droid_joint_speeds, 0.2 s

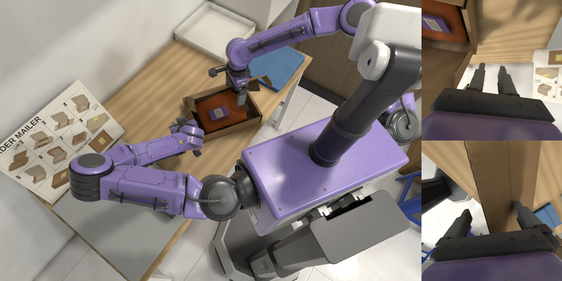R joints 124 6 49 93 -33 -68 172, 477 -1 1012, 0 0 -100, 100 -1 0, 94. L joints 116 63 32 138 -146 -70 123, 464 237 950, 73 1 -69, 1 100 2, 31. Torso joints 821. Base. Camera -91 322 1867, 43 -16 -89, -38 -92 -1

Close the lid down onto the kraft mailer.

[0.01, -0.02, -0.05, 0.13, -0.08, 0.15, 0.05, 0.00, 0.49, -0.01, -0.33, -0.22, 1.31, 0.44, -1.09, 0.76, 0.000, 0.000, 0.000, 0.00]
